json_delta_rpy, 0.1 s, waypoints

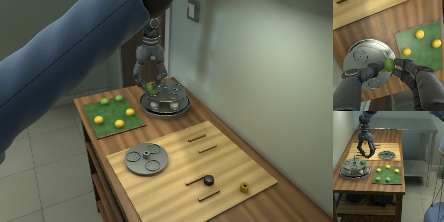R 868 -12 145, -2 2 -100, -76 65 3, 24, tips 0 -24 176, 15 23 177, -15 22 177. Base. Camera 160 -738 710, 62 54 -57, 68 -74 3

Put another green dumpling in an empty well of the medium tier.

{"arm": {"position": {"x": 35.9, "y": -34.1, "z": 3.4}, "rotation": {"roll": -0.4, "pitch": -0.2, "yaw": 4.5}, "grip": 0.06, "thumb": {"thumb_x": 0.0, "thumb_y": 5.0, "thumb_z": -1.8}, "index": {"index_x": 0.0, "index_y": -5.4, "index_z": -1.6}, "middle": {"middle_x": 0.0, "middle_y": -3.2, "middle_z": -0.9}}, "base": {"forward": 0.6, "left": 0.4, "turn_left": 0.0}}
